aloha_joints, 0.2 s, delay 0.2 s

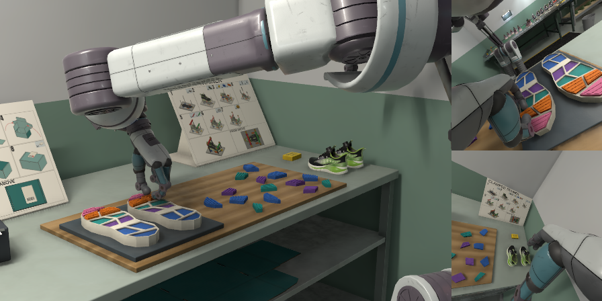R joints 72 48 -49 120 -130 96 -125, 651 -183 334, 0 0 -100, 100 0 0, 119, tips 21 -14 152, 30 130 154, 6 130 155. L joints 74 57 -79 78 107 -100 -131, 578 440 53, 0 0 -100, 87 50 0, 5, tips 24 -39 134, 27 -73 136, 9 -56 79. Torso joints 556. Base. Camera -872 719 539, 92 -30 -24, -31 -95 0
[1.289, 1.002, -1.383, 1.358, 1.865, -1.751, -2.278, 0.04, 0.024, -0.039, 0.134, 0.027, -0.073, 0.136, 0.009, -0.056, 0.079, 1.255, 0.837, -0.856, 2.099, -2.273, 1.676, -2.188, 1.00, 0.021, -0.014, 0.152, 0.030, 0.130, 0.154, 0.006, 0.130, 0.155, 0.556, 0.000, 0.000, 0.000]

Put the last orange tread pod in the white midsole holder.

[1.289, 1.002, -1.383, 1.359, 1.865, -1.750, -2.278, 0.08, 0.024, -0.036, 0.134, 0.026, -0.076, 0.136, 0.009, -0.056, 0.079, 1.255, 0.837, -0.856, 2.099, -2.273, 1.676, -2.188, 1.00, 0.021, -0.014, 0.152, 0.030, 0.130, 0.154, 0.006, 0.130, 0.155, 0.556, 0.000, 0.000, 0.000]
